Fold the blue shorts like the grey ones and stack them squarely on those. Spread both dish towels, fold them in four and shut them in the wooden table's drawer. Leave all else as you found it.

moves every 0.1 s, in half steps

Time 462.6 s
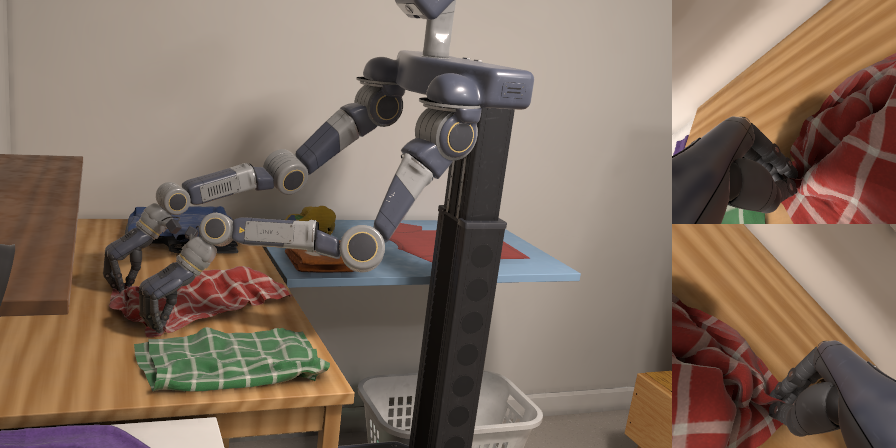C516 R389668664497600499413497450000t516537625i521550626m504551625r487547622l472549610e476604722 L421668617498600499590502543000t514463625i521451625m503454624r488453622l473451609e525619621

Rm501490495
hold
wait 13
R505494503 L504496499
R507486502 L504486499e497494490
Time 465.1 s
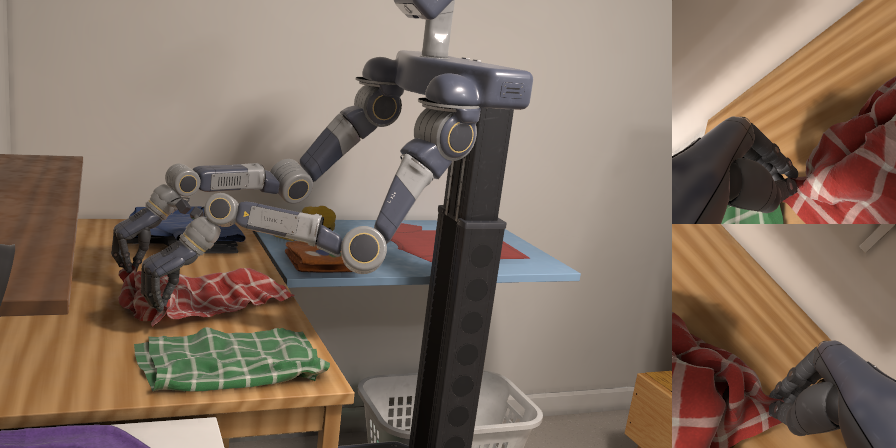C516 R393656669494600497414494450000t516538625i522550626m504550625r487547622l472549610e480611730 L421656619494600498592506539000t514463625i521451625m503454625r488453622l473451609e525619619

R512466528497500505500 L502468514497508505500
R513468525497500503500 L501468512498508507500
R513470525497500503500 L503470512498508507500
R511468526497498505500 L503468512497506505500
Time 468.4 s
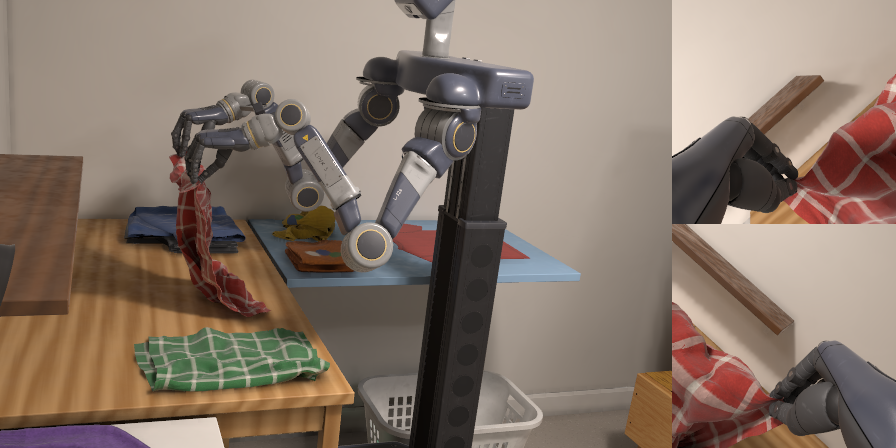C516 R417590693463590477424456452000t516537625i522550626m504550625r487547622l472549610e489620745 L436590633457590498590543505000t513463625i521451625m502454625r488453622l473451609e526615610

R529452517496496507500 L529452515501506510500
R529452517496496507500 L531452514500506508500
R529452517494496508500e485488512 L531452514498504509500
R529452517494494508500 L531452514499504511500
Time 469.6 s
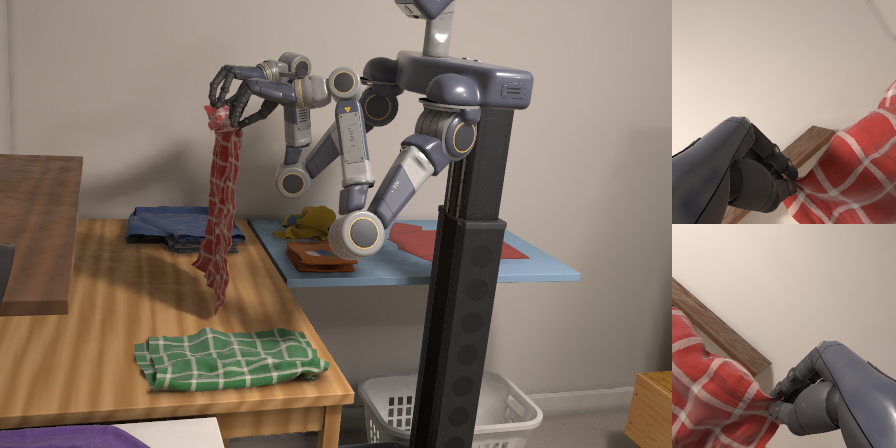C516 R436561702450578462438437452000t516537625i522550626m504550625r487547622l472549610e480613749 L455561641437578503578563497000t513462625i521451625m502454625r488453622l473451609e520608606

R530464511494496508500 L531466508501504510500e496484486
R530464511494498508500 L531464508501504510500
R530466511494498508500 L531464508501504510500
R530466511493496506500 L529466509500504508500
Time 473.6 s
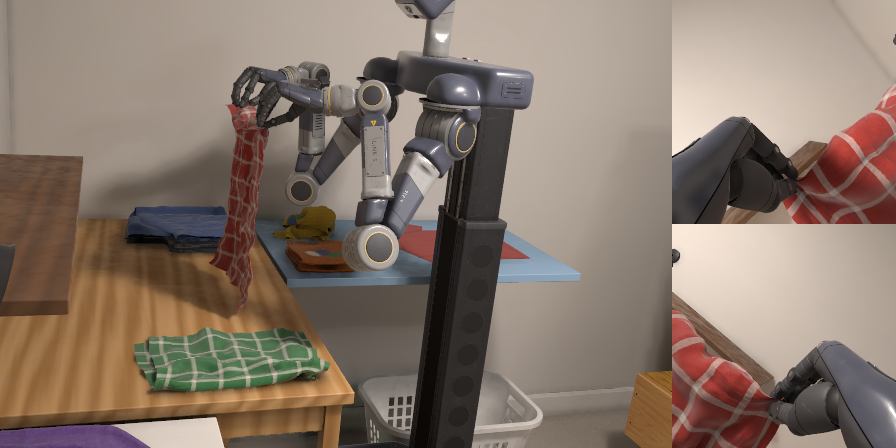C516 R449562706448572454446430452000t516537625i522550626m504550625r487547622l472549610e487619750 L468562645431572508571570491000t513462625i521451625m502454625r488453622l473451609e528614607

R504530501502498499500 L504530501
R491522496503502497500 L491522496499498496500
R484520494503504495500 L484520496498496494500
R481518493503506497500 L480518495499496496500
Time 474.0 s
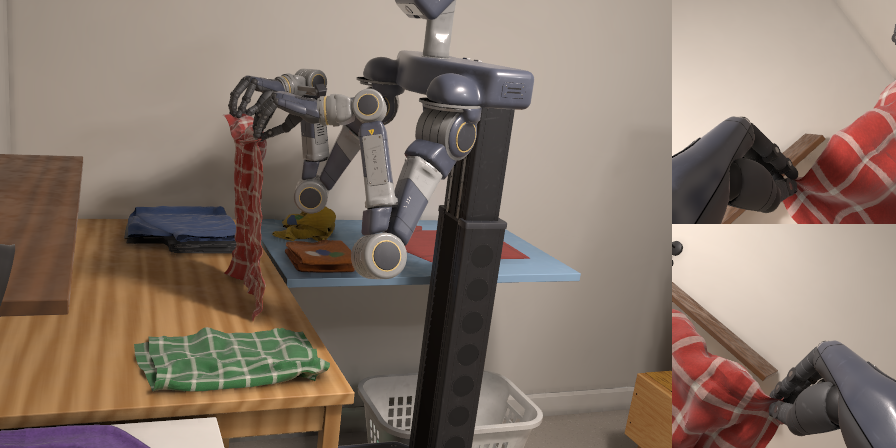C516 R446568705449574456444433452000t516537625i522550626m504550625r487547622l472549610e494623750 L465568644433574507574567492000t513462625i521451625m502454625r488453622l473451609e532619611

R479514493503506497500 L478514494501494496500
R477510492503504495500 L478512494500494494500
R475510490503504495500 L475510492498496494500
R473512491503504497500 L473512493499496496500
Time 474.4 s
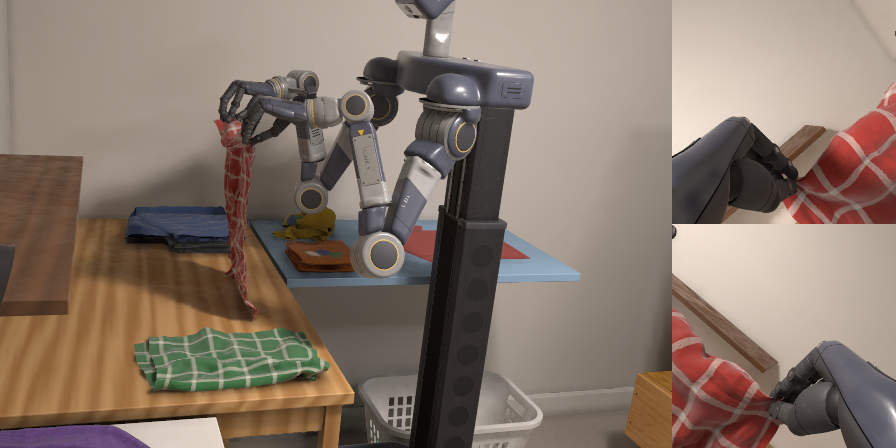C516 R440571703450577459440436452000t516537625i522550626m504550625r487547622l472549610e493623748 L459571642436577504577564494000t513462625i521451625m502454625r488453622l473451609e532619612

R473510491503504497500 L473512491501496496500
R475512490505506497500 L473512493500496494500
R473518491505504495500 L471516491500496492500
R468524490504502493500 L468524490500496492500
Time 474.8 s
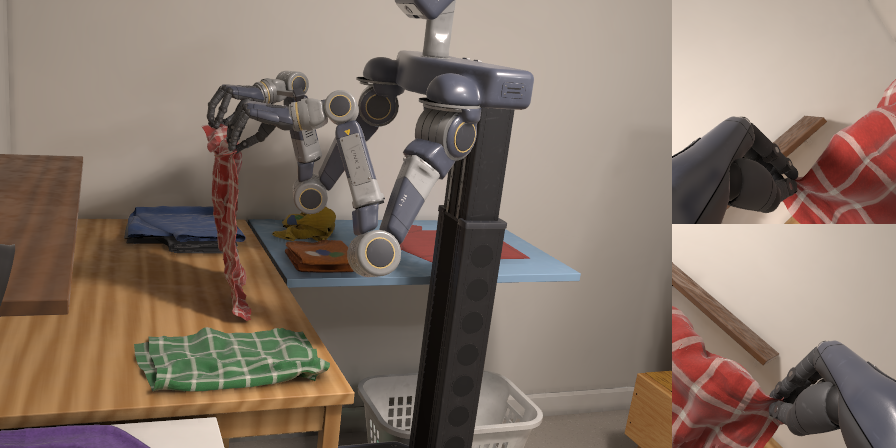C516 R433575701453580464436440452000t516538625i522550626m504550625r487547622l472549610e492623747 L453575640440580503580560497000t513462625i521451625m502454625r488453622l473451609e530618612

R466528489504502493500 L466528490498498492500
R468528488505504495500 L466528490498498492500
R468530490507504494500 L468528490500498492500
R468528490507502494500 L468528490500498492500
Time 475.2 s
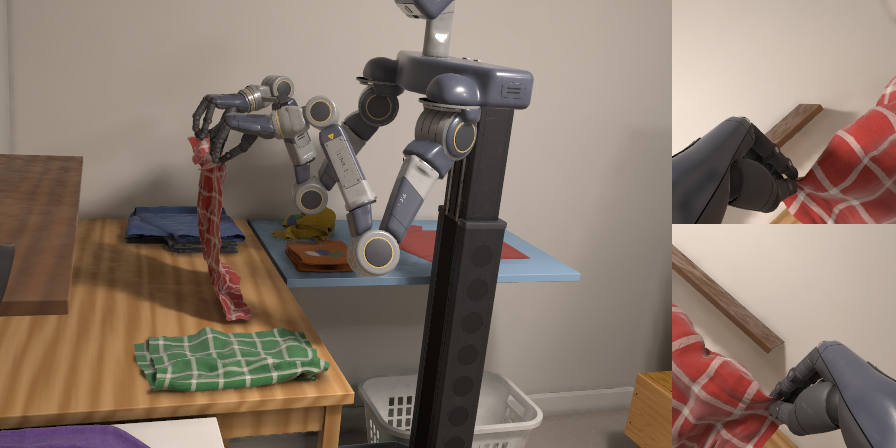C516 R426582699456584469432446450000t516538625i522550626m504550625r487547622l472549610e492623746 L445582638446584501584554498000t513462625i521451625m502454625r488453622l473451609e530618612

R468528488504502493500 L468528490500496492500e497494495
R468528488504502493500 L466528490500496492500
R466532490505502495500 L466532489500498494500
R466536490505504495500 L466538489500498494500
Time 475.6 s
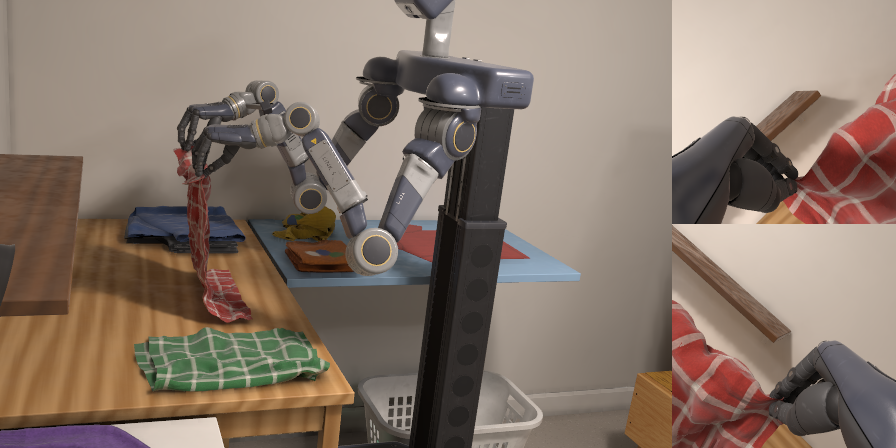C516 R418589697461588472428452450000t516538625i522550626m504550625r487547622l472549610e492622745 L437589635451587500587549500000t513462625i521451625m502454625r488453622l473451609e529618612

R466538489503504495500 L466538490500496494500
R466538489503504495500 L466538490500496494500
R466538489503504495500 L466538490500496494500
R466538489505504495500 L466538489500496494500
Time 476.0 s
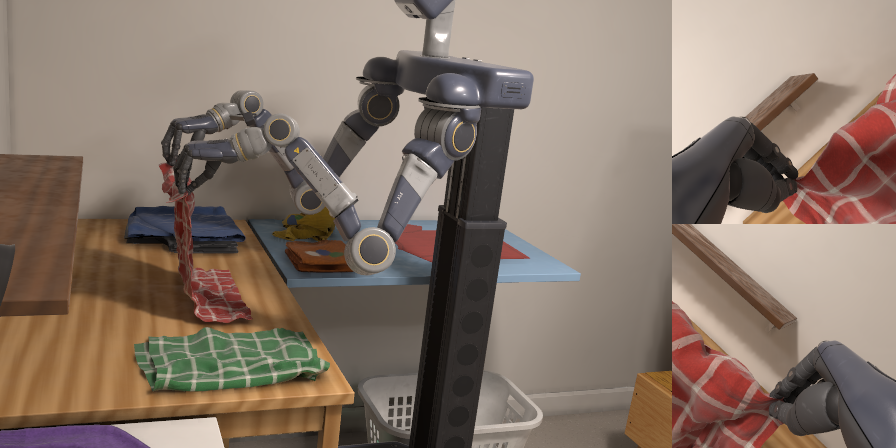C516 R410598694464590476425457451000t516538625i522550626m504550625r487547622l472549610e492622744 L429599633456590499590544502000t513462625i521451625m502454625r488453622l473451609e528618613

R466538489505504495500 L464538489500496494500
R466536489503504495500 L464538489500496494500
R466536489503504495500 L466536489500496494500
R468534490503504495500 L468532490498496494500
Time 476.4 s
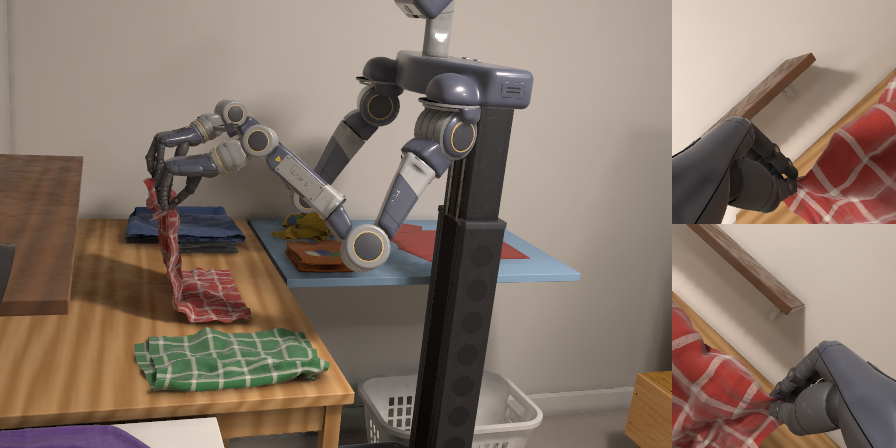C516 R402606692467592479422461451000t516538625i522550626m504550625r487547622l472549610e490621743 L422606630461592498592539505000t513462625i521451625m502454625r488453622l473451609e526617614

R482522495 L482520495
hold
hold
R504496501
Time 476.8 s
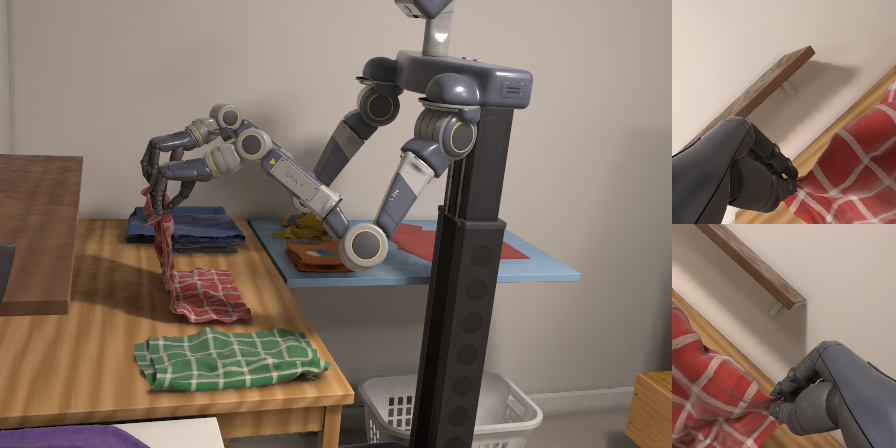C516 R400609691468593480421462452000t516538625i522550626m504550625r487547622l472549610e489621742 L419609629462593497592538505000t513462625i521451625m502454625r488453622l473451609e525616614

hold
hold
R504498501 L505500503 B501500500
R509498504 L509498504 B503500500
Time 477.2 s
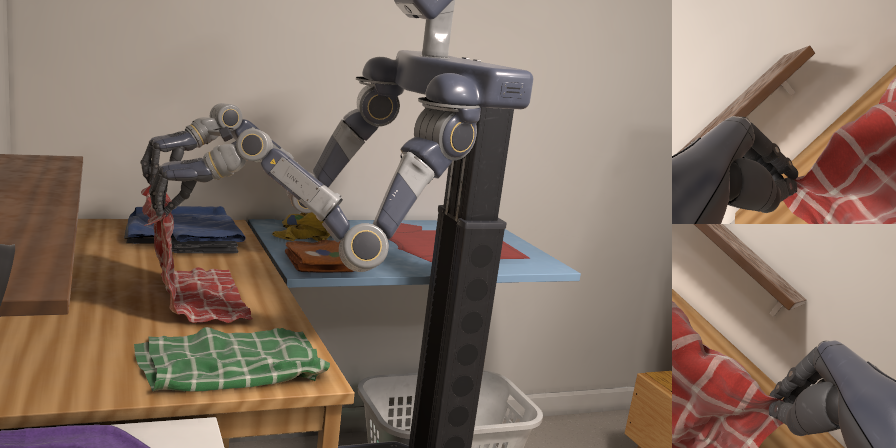C516 R400609691468593480421462452000t516538625i522550626m504550625r487547622l472549610e489621742 L419609630462593497592538505000t513462625i521451625m502454625r488453622l473451609e525616614

R512498505 L512498505 B505501500
R514500507 L512498505 B507501500
R516500506 L516500506 B508501500
R519498507 L519500507 B509501500
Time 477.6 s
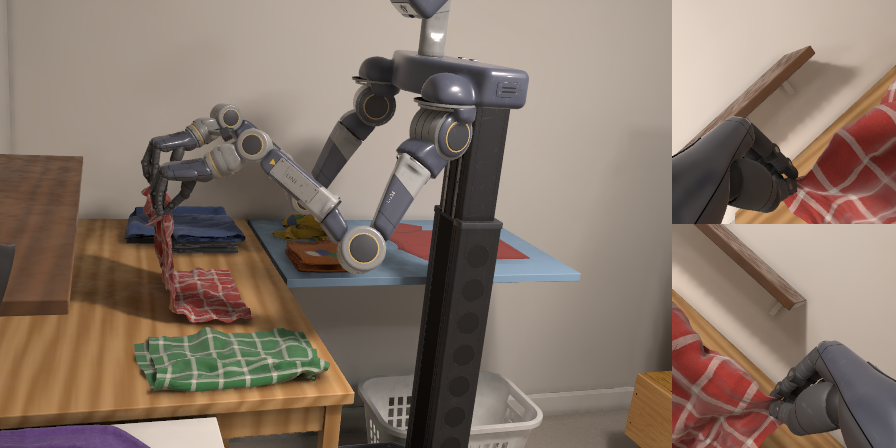C516 R400609691468593480421462452000t516538625i522550626m504550625r487547622l472549610e489622742 L419609630462593497592538505000t513462625i521451625m502454625r488453622l473451609e524617614

R522498511 L521498509 B511501500
R523498510 L525498510 B512501500
R523500510502500499500 L526500512 B513502500
R526500512 L526500512 B513502500
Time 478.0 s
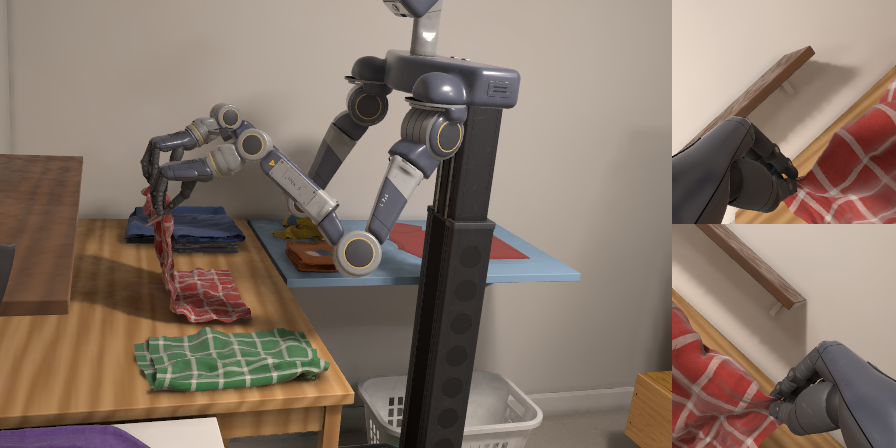C516 R400609691468593481421462452000t516538625i522550626m504550625r487547622l472549610e487624740 L419609630462592497592538506000t513462625i521451625m502454625r488453622l473451609e522620613

R530498513 L528498511 B514502500
R532498512 L530498513e512506499 B515501500
R532498512 L531498514 B516502500
R530500513 L531500514501500498500 B516502500
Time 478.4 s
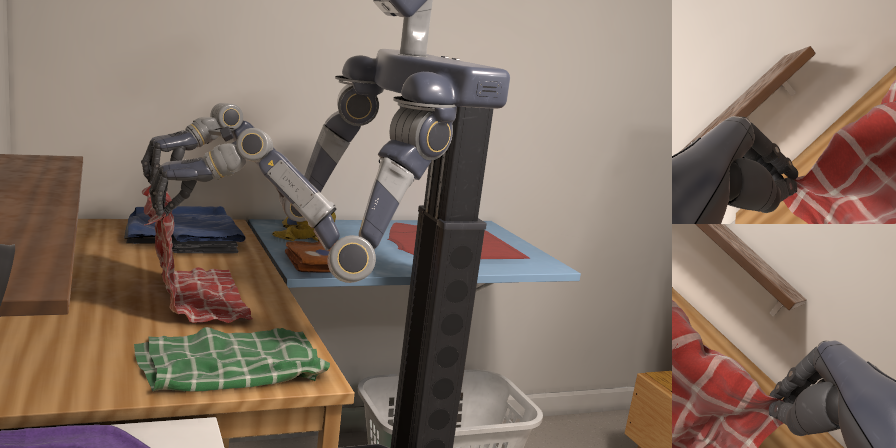C516 R400609691468593481421462452000t516538625i522550626m504550625r487547622l472549610e485626739 L419609630462593497592538506000t513462625i521451625m502454625r488453622l473451609e519622611

R531500514 L533500514 B516502500
R531498514 L532498512500500500500 B516502500
R531498514 L531498514 B516502500
R530498513 L530498513 B515501499
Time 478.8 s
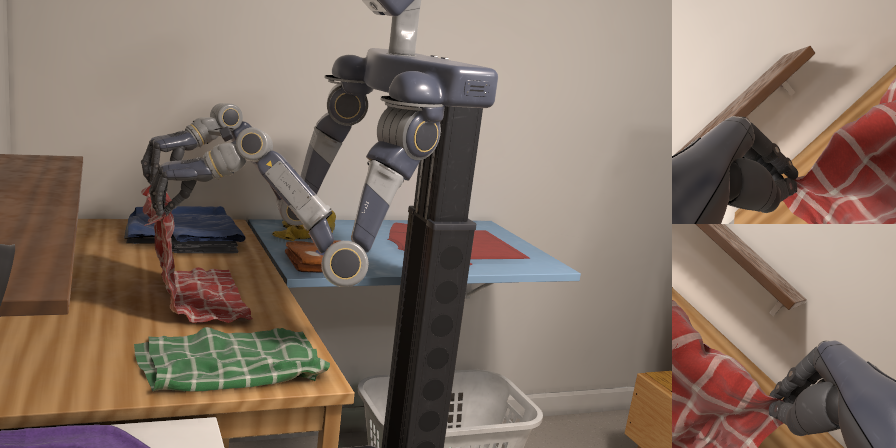C516 R400609691468593481421462452000t516538625i522550626m504550625r487547622l472549610e483628737 L419609630463593498593538506000t513462625i521451625m502454625r488453622l473451609e516624610

R530500513 L530500513 B515501500
R528500513 L528498513 B514502500
R526498512 L526498512 B513502500
R525498510 L525500508 B512502500
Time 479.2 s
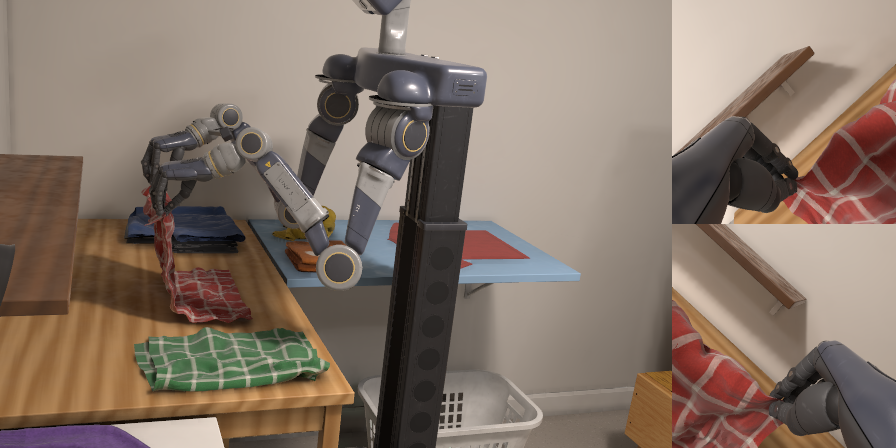C516 R400609691468593481421463452000t516538625i522550626m504550625r487547622l472549610e482630735 L419609630463593498593537506000t513462625i521451625m502454625r488453622l473451609e513626610

R523498508 L523500508 B512501500
R521500507 L521498509 B510501500
R517500508 L517500510 B509501500
R515498508 L515498508 B507501500
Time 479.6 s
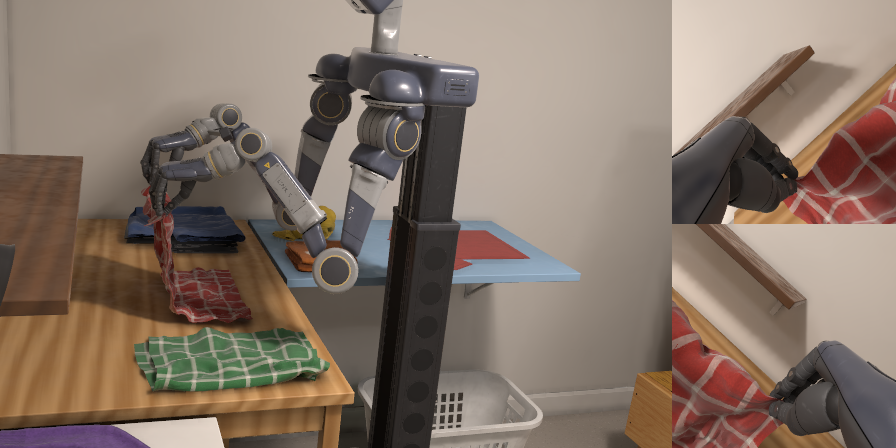C516 R400609691468593481421462452000t516538625i522550626m504550625r487547622l472549610e481631733 L419609630463593498593537506000t513462625i521451625m502454625r488453622l473451609e512628610

R514498505 L514498505 B506501500
R511498503 L511498503 B504500500
R507498502 L507498502 B503500500
hold
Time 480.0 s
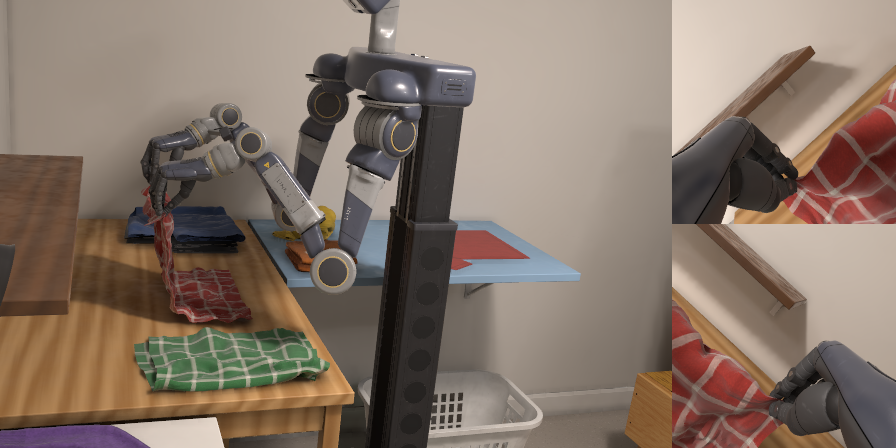C516 R400609691468593481421463452000t516538625i522550626m504550625r487547622l472549610e481631732 L419609630463593498593537506000t513462625i521451625m502454625r488453622l473451609e511628610

R502498501
hold
hold
hold
hold
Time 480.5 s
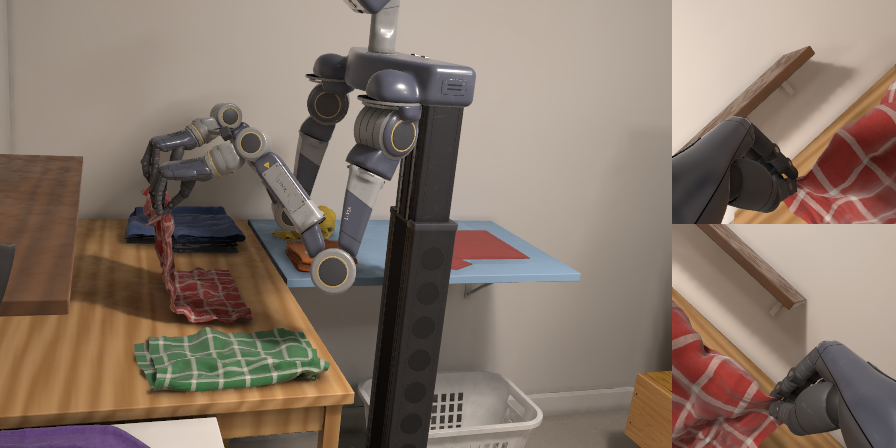C516 R400609691468593481421463452000t516538625i522550626m504550625r487547622l472549610e481631732 L419609630463593498593537506000t513462625i521451625m502454625r488453622l473451609e511628610

R486518495 L486518495
R470536489 L471536491
R464542489 L464542489
R464542489 L464542489
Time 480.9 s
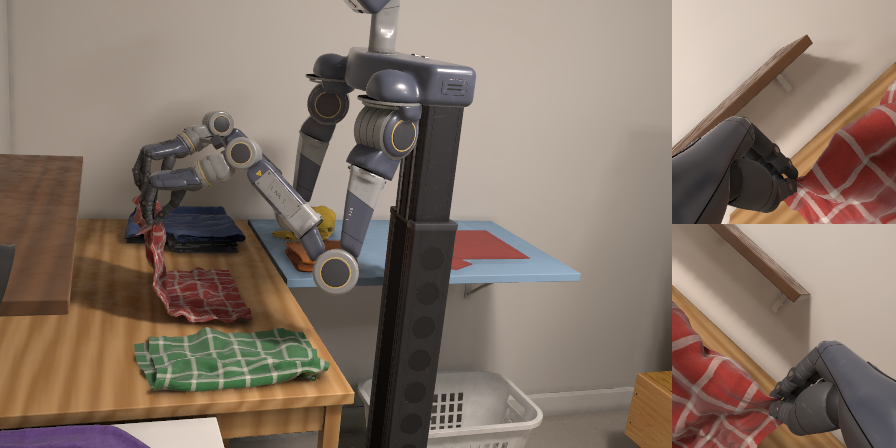C516 R394615689468593481421463452000t516538625i522550626m504550625r487547622l472549610e482632732 L413615628463593498593537505000t513462625i521451625m502454625r488453622l473451609e512629610

R466542489 L466542489
R468542488 L468540488
R468542488 L468540488
R466540489 L466542489
